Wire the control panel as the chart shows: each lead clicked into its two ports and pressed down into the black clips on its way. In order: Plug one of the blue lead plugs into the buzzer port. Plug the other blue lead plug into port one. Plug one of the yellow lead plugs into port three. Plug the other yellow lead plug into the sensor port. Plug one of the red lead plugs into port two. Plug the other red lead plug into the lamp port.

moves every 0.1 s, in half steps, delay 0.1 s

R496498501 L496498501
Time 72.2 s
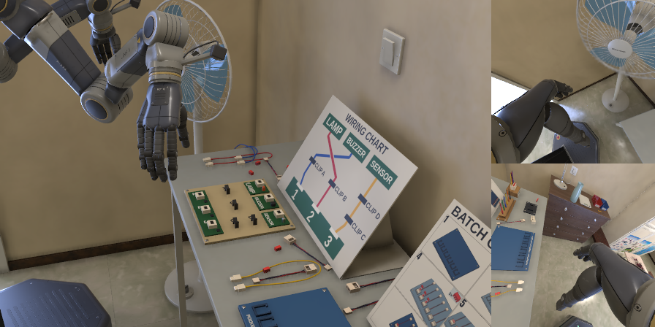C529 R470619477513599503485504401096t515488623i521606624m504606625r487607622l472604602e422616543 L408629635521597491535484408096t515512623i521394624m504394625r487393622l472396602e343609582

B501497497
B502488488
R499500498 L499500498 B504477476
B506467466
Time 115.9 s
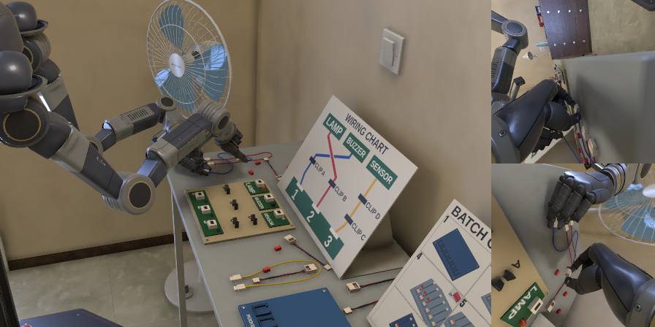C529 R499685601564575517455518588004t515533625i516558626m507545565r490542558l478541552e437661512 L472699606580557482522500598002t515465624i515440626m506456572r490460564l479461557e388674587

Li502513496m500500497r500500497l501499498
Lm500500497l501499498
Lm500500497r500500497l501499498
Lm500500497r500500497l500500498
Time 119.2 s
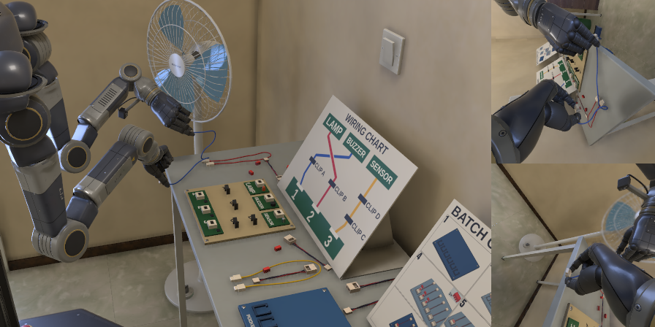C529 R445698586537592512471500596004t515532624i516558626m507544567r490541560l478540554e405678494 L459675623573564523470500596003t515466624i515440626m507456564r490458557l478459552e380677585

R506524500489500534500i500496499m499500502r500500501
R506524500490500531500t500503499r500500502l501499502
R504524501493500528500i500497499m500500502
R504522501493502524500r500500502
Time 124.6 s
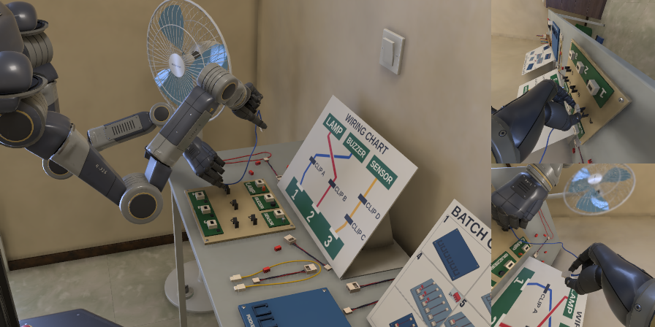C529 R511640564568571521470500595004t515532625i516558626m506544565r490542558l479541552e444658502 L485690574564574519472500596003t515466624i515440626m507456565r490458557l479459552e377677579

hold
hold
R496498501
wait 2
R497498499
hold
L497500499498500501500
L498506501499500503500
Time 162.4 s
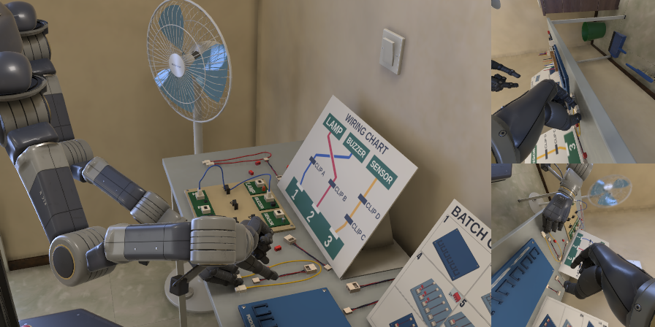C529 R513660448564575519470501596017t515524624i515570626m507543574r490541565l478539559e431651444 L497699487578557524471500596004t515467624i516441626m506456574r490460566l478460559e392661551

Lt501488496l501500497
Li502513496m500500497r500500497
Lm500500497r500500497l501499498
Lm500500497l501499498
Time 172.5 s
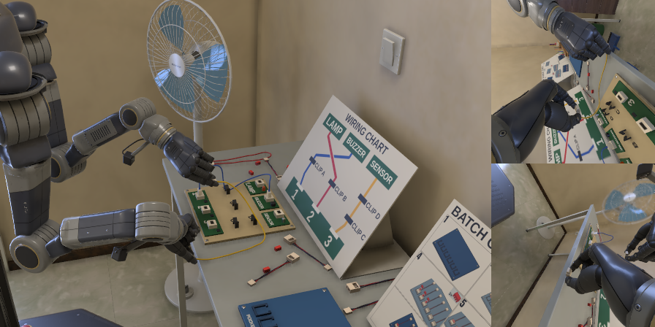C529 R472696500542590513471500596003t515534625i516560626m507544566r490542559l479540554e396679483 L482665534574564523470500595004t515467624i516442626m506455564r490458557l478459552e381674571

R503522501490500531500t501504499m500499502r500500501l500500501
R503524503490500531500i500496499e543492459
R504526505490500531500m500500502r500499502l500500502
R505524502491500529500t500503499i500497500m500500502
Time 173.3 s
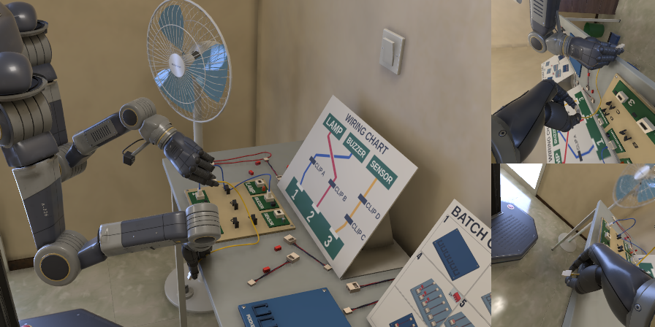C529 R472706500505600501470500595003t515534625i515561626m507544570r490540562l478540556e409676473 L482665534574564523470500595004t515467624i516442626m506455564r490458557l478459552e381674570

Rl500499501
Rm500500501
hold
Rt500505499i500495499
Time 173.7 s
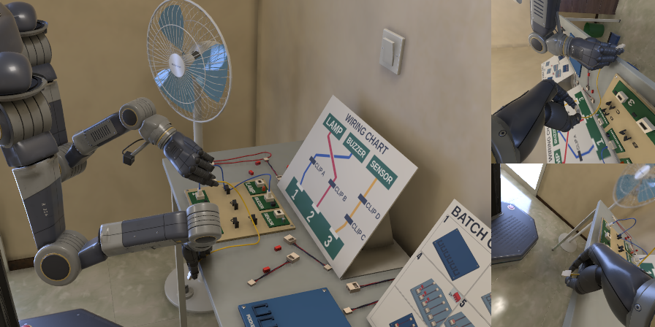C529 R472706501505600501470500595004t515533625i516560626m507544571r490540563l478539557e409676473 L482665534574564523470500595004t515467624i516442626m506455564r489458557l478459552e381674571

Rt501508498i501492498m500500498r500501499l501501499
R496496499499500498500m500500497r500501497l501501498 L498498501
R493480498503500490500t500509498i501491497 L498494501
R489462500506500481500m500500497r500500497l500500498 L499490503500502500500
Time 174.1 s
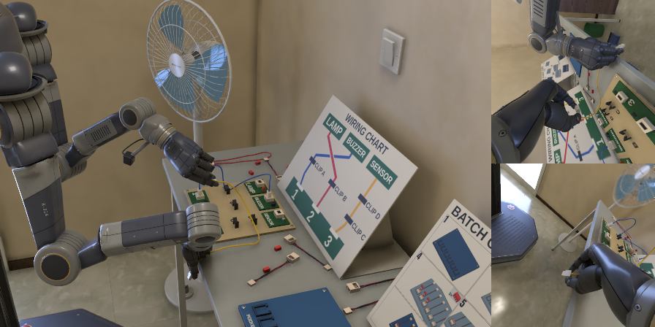C529 R472705500506600501470500595003t515534625i516560626m507544570r490541562l479540556e408676474 L482665534573564523470500595004t515467624i516442626m506455564r490458557l478459552e381674570

R487446500509500471500m500500497r500501497l500500498 L498480505e508492487
R491434499510500467500 L494472508
R499428498510500467500 L494466513501500502500
R508426497510500469500t502510497i502491497m500501498l500501499 L497462520
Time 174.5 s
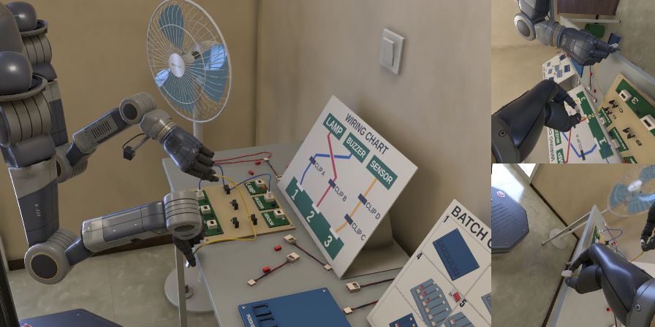C529 R471693500528596508470500596003t514534625i516559626m507544567r490542559l479540554e402677477 L482661535574564522471500596004t515467624i516442626m506455564r489458557l478459552e383673568

R524420496510500473500t502512496i502489496r500501498l500501498 L498468520
R536414494508500476500t502513496i502488496m500501497 L498474520498500501500
R542412494507500476500t501511497i501489497r500501498l500501498 L498476520499500503500
R544412493507500476500t501512496i502488496 L500478519
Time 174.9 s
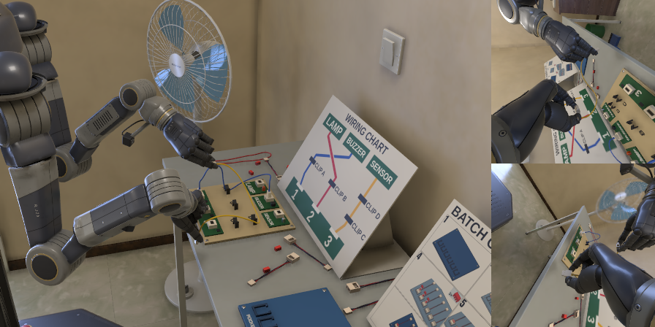C529 R478675499546587514471500596003t515534625i516559626m507545564r490543557l478541552e409675471 L482654540573565522471500596004t515467624i516442626m506455564r489458557l478459552e387671567

R546414499507500476500t501514496i502486495 L503478520499500503500
R550418504507500476500t502515495i503484494 L504480524
R555424512508500480500t502516495e554468468 L511484524499500503500
R563430522505500483500 L516492522
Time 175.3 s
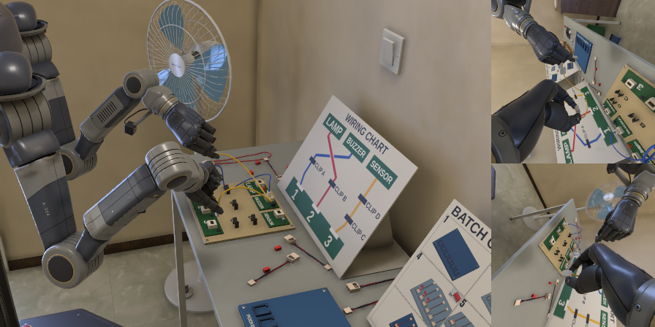C529 R490656499560578518471500596003t515534625i516559626m507545563r490543556l478542551e422669464 L483650544572566521471500596004t515467624i516442626m506455564r490458557l478459552e391669566

R569440533502500489500 L524496519
R572448542504500492500 L528504520501498502500
R573454551502502493500 L533512516
R572460553502502493500 L535526509499500503500
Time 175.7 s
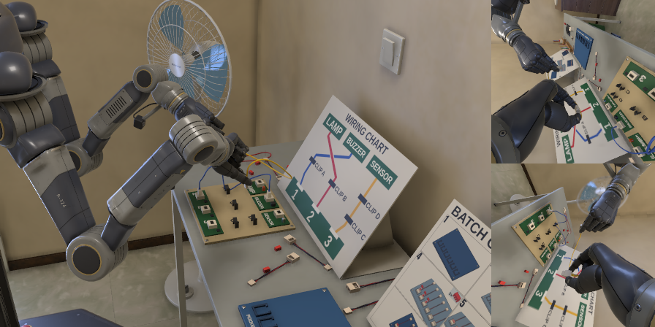C529 R506643507566573520470500596003t515534625i516559626m507545563r490543556l478542551e437659462 L489650548570568522471499596004t515467624i516442626m506455564r490458557l478459552e395667566

R564468554 L537548496496500508500
R552478552 L538566482495500515500e512490492
R534488543 L534576469494500519500t500492498m500500501e511490488
R519498529 L525580464493500517500t501490498i502509497m499500500e508492493
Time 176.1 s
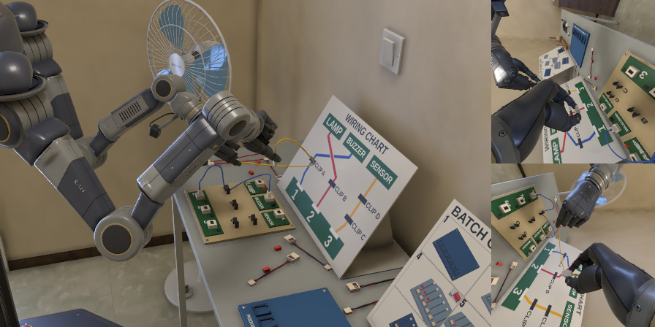C529 R520637518567571521471500596003t515534625i516559626m507545563r490543556l478542551e447652466 L498662546564574520471500596004t515467624i516442626m506455564r490458557l478459552e398665565

R508502523t502514495i502487495 L520576467495500515500t501489497i502511496m500500499r500500499l501500499e507494495
R503504520t501510497i501491497 L516570473496500514500t501488497i502512496e509492495
R502506516t501508498i500493498 L510564481496500508500t502486495i502513495r500499499
R501510515499500498500i500492498m500499501r500499501l501500501 L505558490t502485495i502514495m500500499r500499499
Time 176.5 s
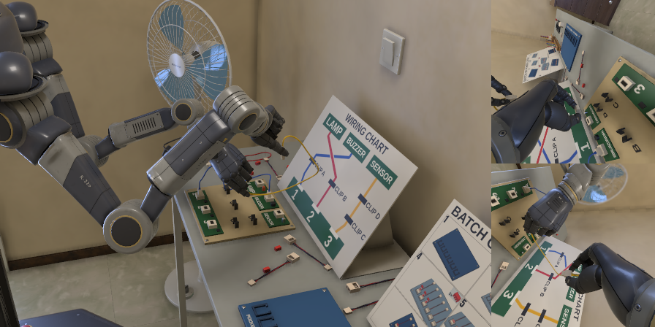C529 R522638523567571521471500596003t515534625i516559626m507545563r490543556l478542551e447652468 L502679539555582518471499596003t515467624i516442626m506455564r490458557l479459551e399664564

R498510511l501499501 L501550496l500499500
R494508508 L501538497t501490497i501510497
R495504504 L500520500t501494498i501507498
Lm500500501l500501501
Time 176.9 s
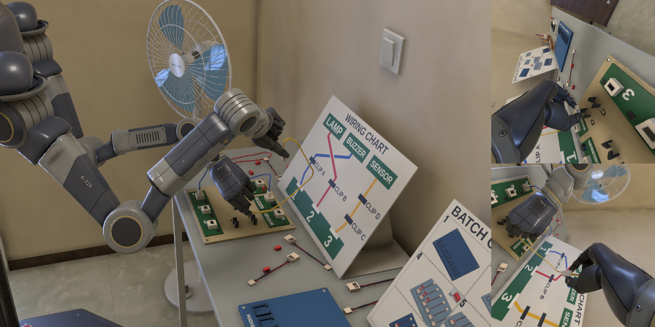C529 R522640525568571520471500596003t515534625i515560626m507544564r490542557l479541552e447653469 L503689538555582517471500596003t515466624i516441626m506455563r490457556l478458551e397666565

L496498501500498500500r500501501
Lm500500502
hold
hold
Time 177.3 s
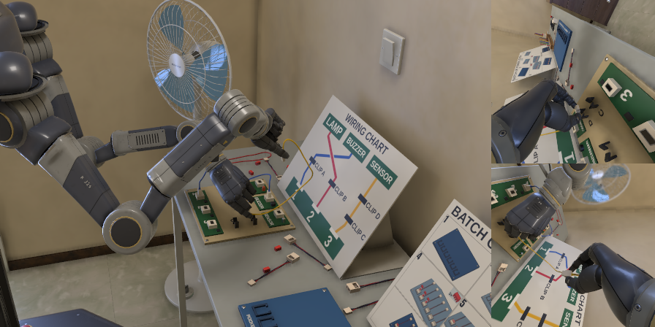C529 R522640525568571520471500596003t515534625i515560626m507544564r490542557l479541552e447653469 L503689538555582518470500595003t515467624i516441626m506455565r490458557l478459552e397666565

L499506503499502504500
L499512503498502507500
L499514503498502505500
L497516503
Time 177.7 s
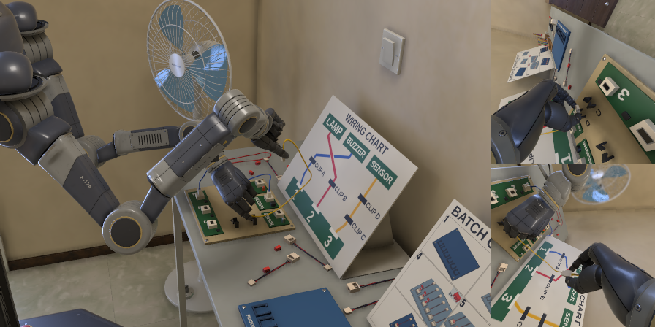C529 R522640525568571520471500596003t515534625i515560626m507544564r490542557l479541552e447653469 L503692538552584516471500596003t515467624i516441626m506455565r490458557l478459552e398665566

L497514503
L498512501
L498508494
L497502492
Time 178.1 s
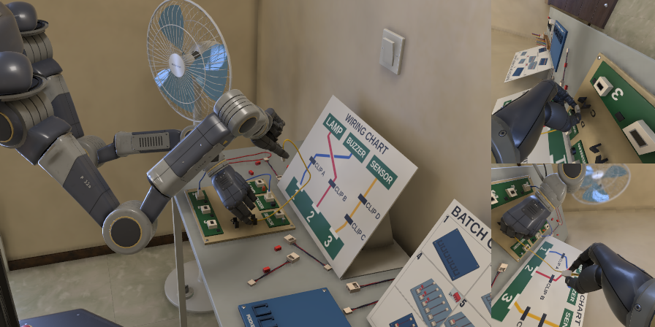C529 R522640525568571520471500596003t515534625i515560626m507544564r490542557l479541552e447653469 L503695538552584516471500596003t515467624i516441626m506455565r490458557l478459552e398666566

L498498494
hold
hold
hold
L496488501496498512500
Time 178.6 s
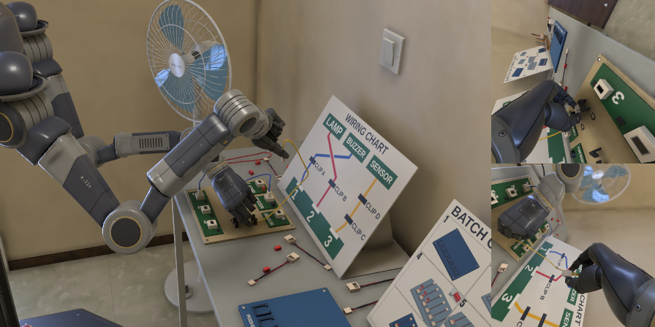C529 R522640525568571520471500596003t515534625i515560626m507544564r490542557l479541552e447653469 L503695537552584516471500596003t515467624i516441626m506455565r490458557l478459552e398666566

L494478500493498522500
L489474498494498519500t502493498
L482478496498500511500
L475482494501500497500
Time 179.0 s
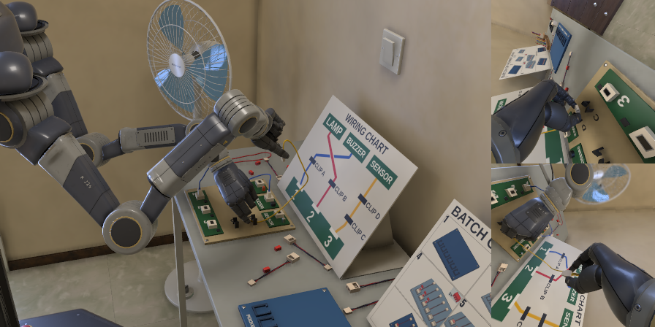C529 R522640525568571520471500596003t515534625i515560626m507544564r490542557l479541552e447653469 L501691536541590513470500595003t516467624i516441626m506455565r490458557l478459552e402662564

L470488494504500486500
L466498495507500476500r500500501e446532504
L466502495509500471500
L467506497509500471500t500493498
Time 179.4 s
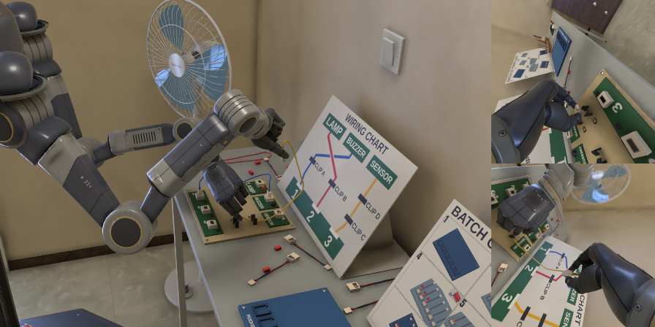C529 R522640525568571520471500596003t515534625i515560626m507544564r490542557l479541552e447653469 L496690535552584516470500595003t516467624i516441626m506455565r490458558l478459552e390669566

L470506498507500472500
L480504498505500483500
L492500501502500495500
hold
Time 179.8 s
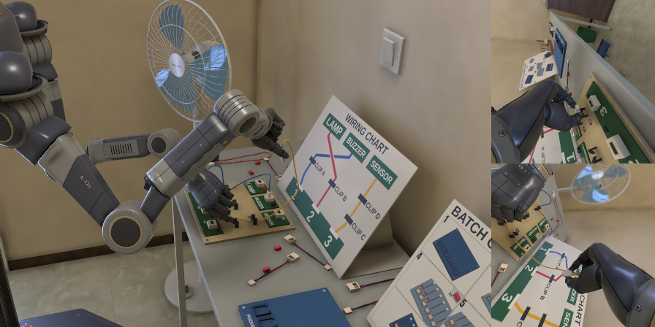C529 R522640525568571520471500596003t515534625i515560626m507544564r490542557l479541552e447653469 L491690534564574520470500595003t516467624i516441626m506455565r490458558l478459552e383673569

hold
hold
hold
Rt500508498i501491497m499500501r500500501 L498506501502504493500
L498514501502506489500
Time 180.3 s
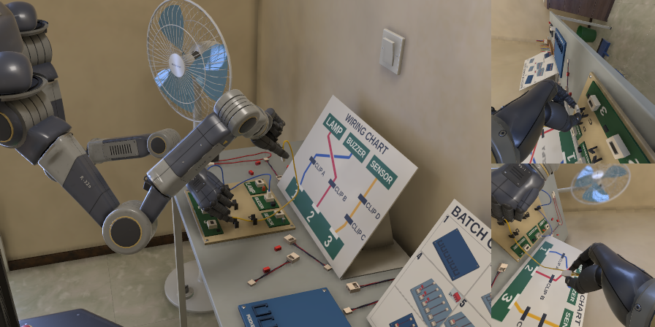C529 R522640525568571520471500596003t515534625i515559626m507544564r490542557l479541552e447653469 L491691534566573520471500596003t516467624i516441626m506455565r490458558l478459552e382674570

L497520503502504493500
L497518503
L498516501
L497512499
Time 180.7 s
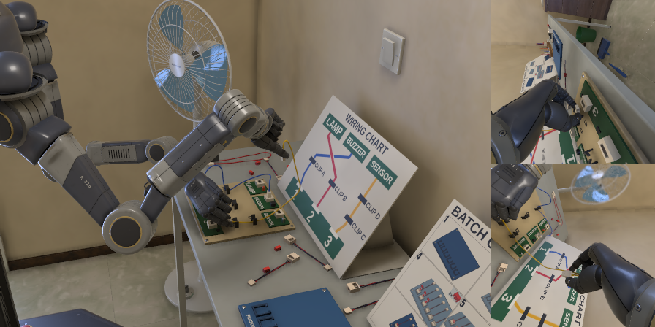C529 R522640525568571520471500596003t514534625i516559626m506544565r490542558l479541552e447653469 L491695534568570519473500596003t516467624i516441626m506455565r490458558l478459552e380675572

L499506496
L497500492
hold
L497498499
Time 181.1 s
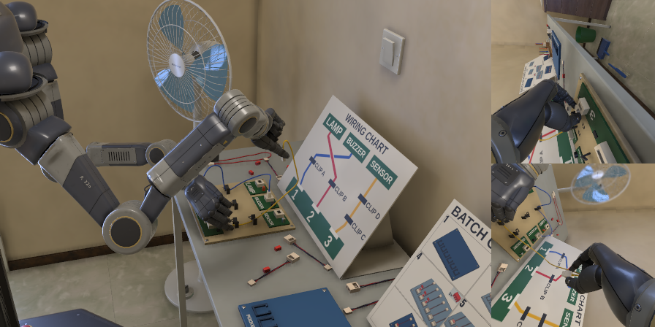C529 R522640525568571520471500596003t514534625i516559626m506544565r490542558l479541552e447653469 L491696533568570519473500596003t516467624i516441626m506455565r490458558l478459552e380674571

hold
hold
R498512505 L494490496496498512500
R496526508501498502500 L488482491492496524500
R498544511 L480476486494496519500
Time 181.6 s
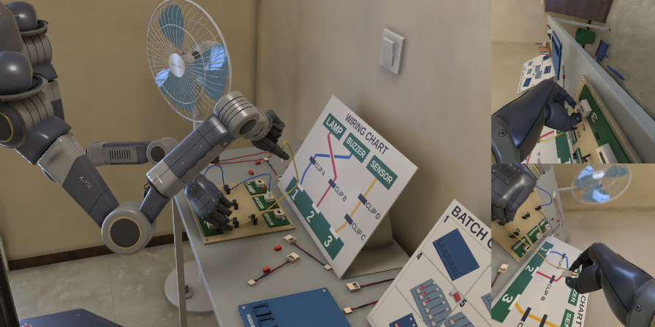C529 R522643526567571521470500596003t514534625i516559626m506544565r490542558l479541552e445654469 L490694532562577518471500596003t516467624i516441626m506455565r490458558l478459552e383673570

R500554513499500503500 L470474481499498509500
R499560515498500507500 L464476477500500500500
R497560516496500508500 L460484476500500494500
R497560516496500508500 L455492475502500493500
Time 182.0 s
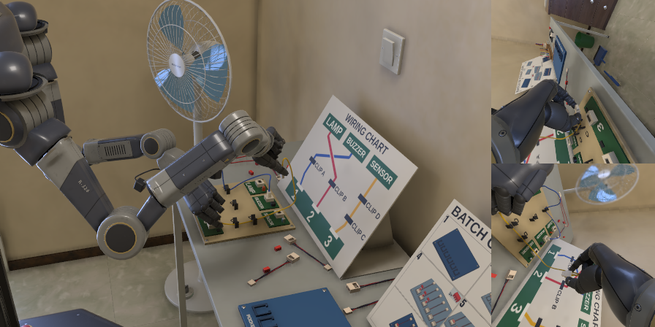C529 R522656529564574520470500595003t514534625i516559626m506544565r490542558l479541552e442659472 L483690527560578518471501596003t516467624i516441626m506455565r490458558l478459552e380674570

R498556513498500507500 L451496475
R500546511498500507500 L446500472
R500542511498500507500 L443502471499500503500
R499538509498500507500 L441504470
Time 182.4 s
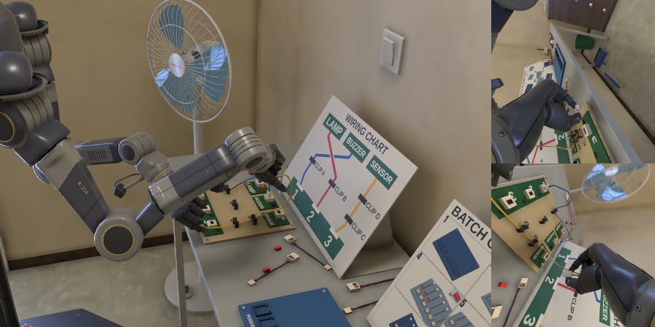C529 R522668531560578519470500595003t514534625i516559626m506544565r490542558l479541552e440661473 L472690521561577518471501596003t516467624i516441626m506455565r490458558l478459552e373676573

R499536509498500505500e500500500 L444506473499500503500e475506507
R499530509498500505500 L452504477
R498524507498500505500 L459502480501500502500
R498512505 L475502490
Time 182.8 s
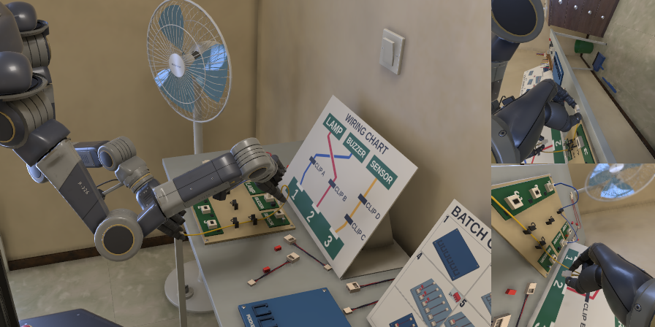C529 R523675532556581518470500595003t514534625i516559626m506544565r490542558l479541552e440661474 L461691515560578518471500596003t516467624i516441626m506455565r490458558l478459552e369677575

hold
Rt502509498
hold
L501500502499500503500t501495499i500507498l501500501
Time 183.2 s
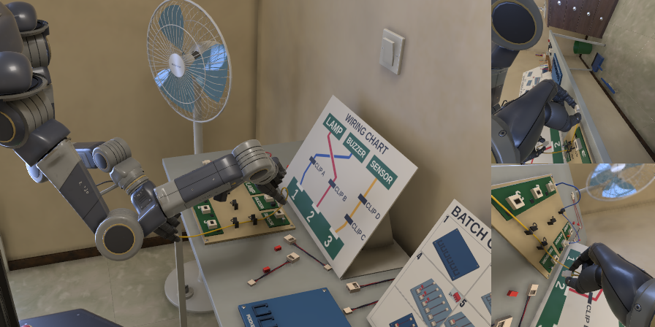C529 R523676533556581518470500595003t515534625i516559626m506544565r490542558l479541552e440661474 L461691515559578518471500596003t516467624i516441626m506455565r490458558l478459552e368677575

L515510505496500514500t501496499i500505498m500500501r500500501
L529520511492500526500m500501502l501501502
L529524511490500531500r500501501
L524524508489500534500r500501501
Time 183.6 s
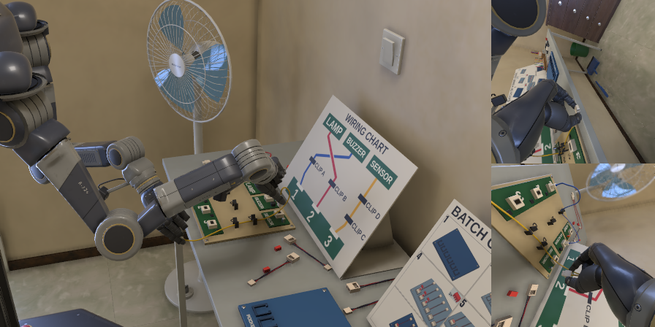C529 R523676533556581518470500595003t515534625i516559626m506544565r490542558l479541552e440661474 L465695516546588514471500596004t516467624i516441626m506456567r490458559l479460554e374676570

L515524507490500533500t500496499m500500501
R496498501 L508524506490500533500t500497499i501504499m500500502r500500501l500500501
L503526503490500533500r500500502l500500502
L505526502490500531500t500498500i500503500m500500502
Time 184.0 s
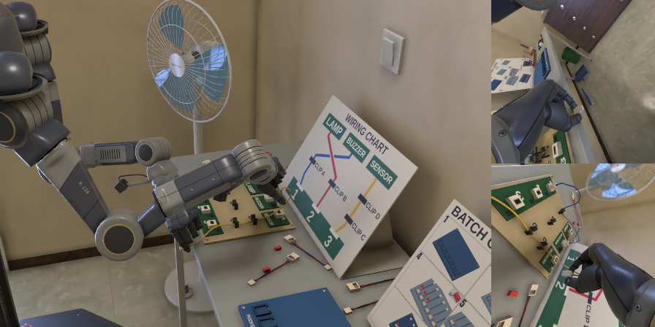C529 R522676533556581518470500595003t515534625i516559626m506544565r490542558l479541552e440661474 L467702517522597507471500596004t516468624i516441626m507456568r490459561l478460555e382672565

L506524504491500529500m500500502
L504522505492500524500m500500502r500501501l501500501
L501512502494500513500r500501501
Lm500500501
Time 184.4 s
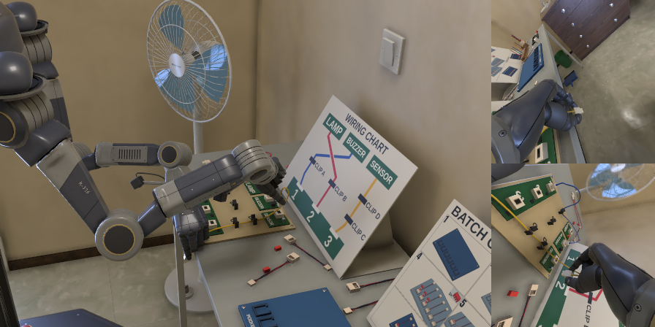C529 R523676533556581518470500595003t515534625i516559626m506544565r490542558l479541552e439661474 L467706517505600501471500596004t516468625i516441626m507456571r490460562l479460557e388669563

L498498501500500500500m500500501r500500501l500500501
hold
Lt499497499
hold
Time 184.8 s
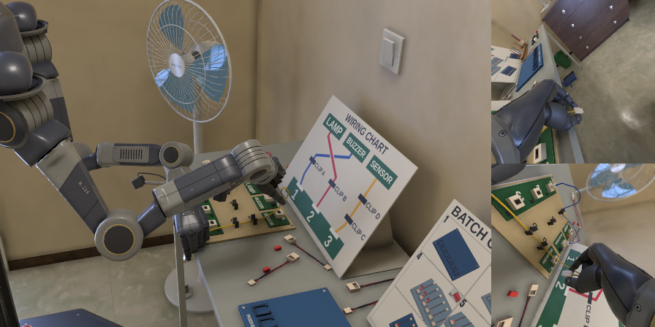C529 R522676533556581518470500595003t515534625i516559626m506544565r490542558l479541552e439661474 L467706517504600501471500596004t516468625i516441626m507456571r490460563l479460557e388669563

L498496501501500497500t500495499i501504499
L494480500503500490500t500492498i501506498m500500499r500500499l500500499
L489460500505500479500i501507498m500500497r500500497l500500498
L487444498509500471500t500491498i501508498
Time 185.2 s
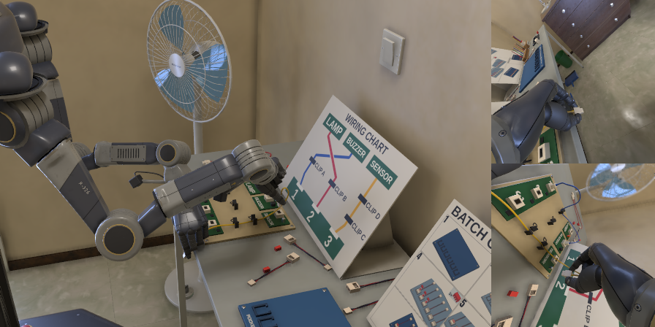C529 R523676533556581518470500595003t515534625i516559626m506544565r490542558l479541552e439661474 L467702517512599503471500596003t515467624i516441626m507456570r490459562l478460557e386670564

L489436500510498469500i501509497m500500497r500500497l501499498e473510501
L498436507510500467500t501489497i502510497m500500497r500499497l501499498
L509442518510500469500t501488496i502512496m500500497l501499498
L522458533510500473500t501489497i501510497m500500497r500499497l500499498
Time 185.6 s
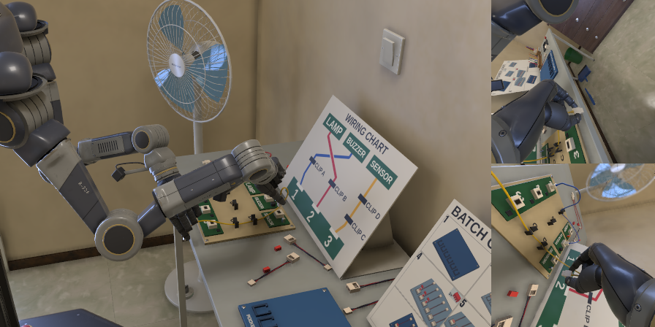C529 R522676533556581518470500595003t515534625i516559626m506544565r490542558l479541552e440661474 L468688519536593511471500596003t515467624i516442626m507456567r490459559l479459554e381673565

L535472545507500478500t501492498i501507498l500500498
L539480552506500481500m500499499r499499499l500500499
L538484552505500483500
L530500543504500486500
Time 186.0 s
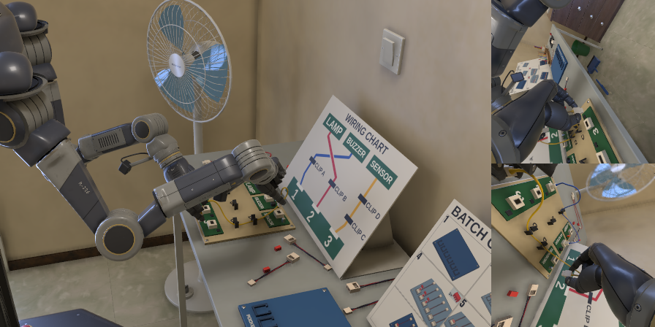C529 R523676533556581518470500595003t515534625i516559626m506544565r490542558l479541552e440661474 L477683529549586515471500596003t515467624i516441626m507455565r490458557l478459552e382673568

L523516530503500490500
Rt500509497 L514526516502500493500
L506526506
L501516502
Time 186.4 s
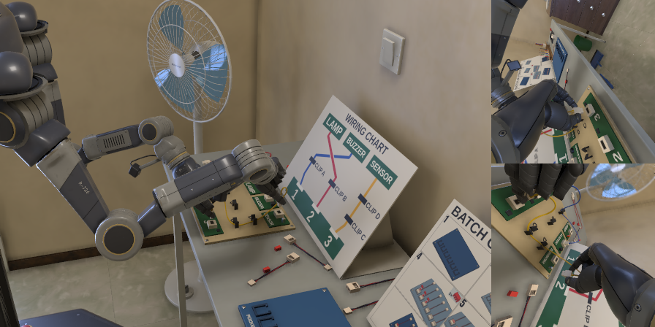C529 R522676533556581518470500595003t514534625i516559626m506544565r490542558l479541552e440661474 L481688533553583516471500596003t515467624i516441626m507455565r490458557l478459552e381674570

L498504501
hold
hold
hold
L496500501498498494500
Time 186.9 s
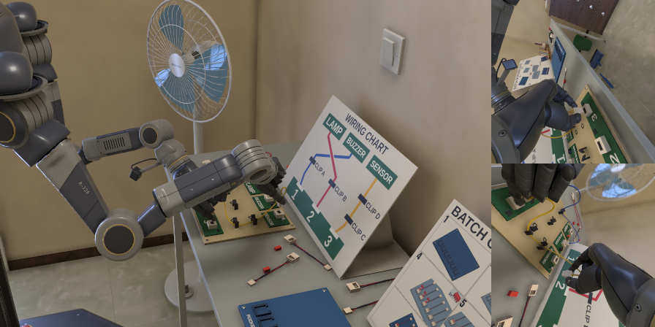C529 R522676533556581518470500595003t514534625i516559626m506544565r490542558l479541552e440661474 L481689533553583516471500596003t515467624i516441626m507455565r490458557l478459552e381674570

L494502502496496489500
L492504503496496489500
L494506502497498491500
L498508501
